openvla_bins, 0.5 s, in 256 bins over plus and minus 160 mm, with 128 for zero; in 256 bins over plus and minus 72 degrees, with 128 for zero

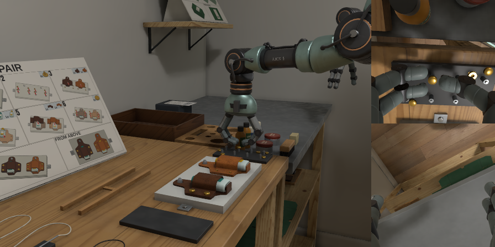R 586 -151 1432, 1 98 22, -78 14 -62, 126, tips 0 -75 146, 12 74 147, -12 74 147. L 152 61 1087, 1 97 22, 90 9 -43, 12, tips 0 15 130, 12 -14 131, -12 -13 130. Base. Camera 326, 0 -97 -22

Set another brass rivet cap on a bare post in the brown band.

128 128 128 128 128 128 255 128 128 128 128 128 128 128 128 128 127 133 128 128 128 128 24 128 128 128 128 128 128 128 128 128 128 128 128
